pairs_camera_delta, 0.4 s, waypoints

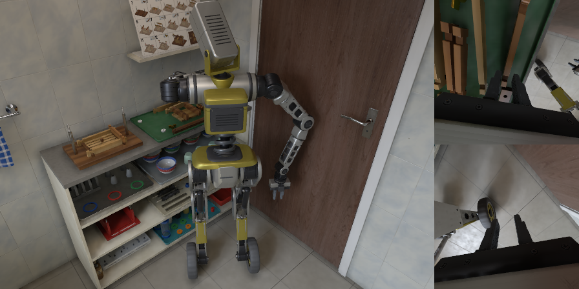R 348 301 1869, 0 83 55, 99 -6 9, 30. L 27 -239 1946, 0 84 55, 66 41 -63, 22. Base. Camera 1743, 0 -84 -55

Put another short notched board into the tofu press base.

R: position x=+0 y=+0 z=+0 | L: position x=+0 y=+17 z=+11 rotation rx=+0.0 ry=+0.0 rz=-0.1 | base forward=+0 left=+0 turn_left=+0.0
